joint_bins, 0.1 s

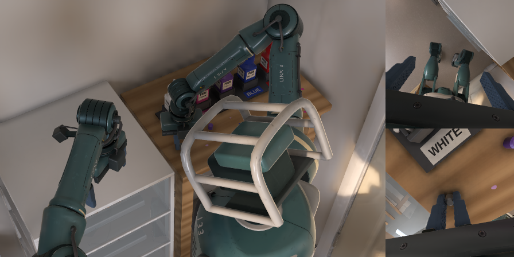R joints -29 129 16 129 -72 56 -76, 341 -289 15, 0 0 -100, -82 -57 1, 13. L joints 137 24 -97 98 -46 97 -106, 347 58 274, 0 0 -100, 0 -100 0, 110. Torso joints 266. Base. Camera -120 653 1336, 27 -59 -77, -89 -45 3

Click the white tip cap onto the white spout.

132 127 129 128 131 131 126 0 128 128 128 128 128 128 128 255 128 128 128 128
